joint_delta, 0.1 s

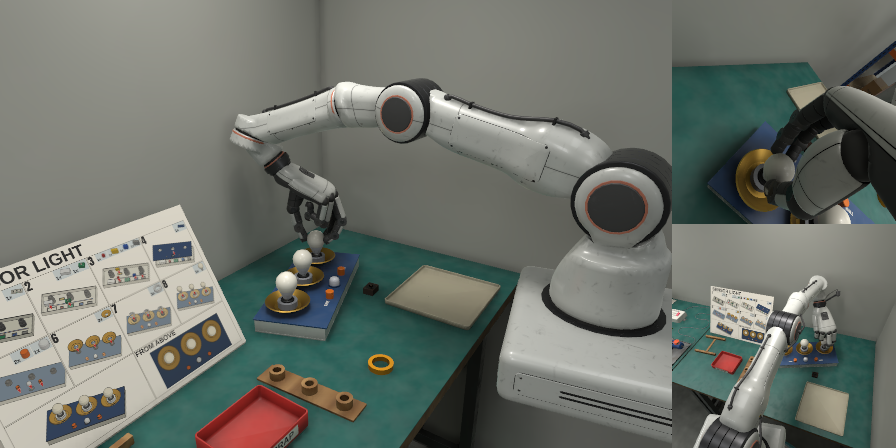R joints 13 69 38 -68 129 99, 676 -243 105, 0 -1 -100, -92 -39 0, 34, tips 20 38 176, 34 92 178, 8 95 178, -14 59 81, -31 59 73. Torso joints 576. Base. Camera 151 775 594, 39 -84 -37, -91 -41 -1

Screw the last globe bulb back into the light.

R505522460489543491498t500499500i499500500m500501500r500500501l500499502 B500500500
